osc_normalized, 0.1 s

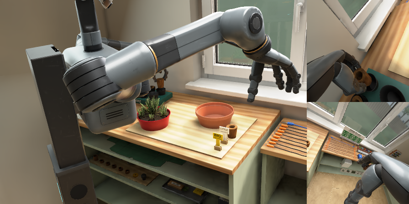R 382 -449 1204, 0 0 -100, 100 0 0, 96, tips 17 -13 122, 29 106 123, 6 107 125, -18 107 121. L 562 582 932, 0 0 -100, -100 6 0, 41, tips 17 -15 124, 26 -73 124, 6 -73 125, -13 -42 56. Base. Camera -189 -998 1520, 37 84 -39, 89 -44 -10

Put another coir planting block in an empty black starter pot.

[0.000, 0.000, 0.000, 0.000, 0.000, 0.000, -1.00, 0.000, 0.000, 0.000, 0.000, 0.000, 0.000, 0.000, 0.000, 0.000, 0.000, 0.000, 0.000, -0.004, 0.004, -0.033, 0.000, 0.000, 0.000, 0.45, 0.000, 0.000, 0.000, 0.000, 0.000, 0.000, 0.000, 0.000, 0.000, 0.000, 0.000, 0.000, 0.000, 0.000, 0.000]
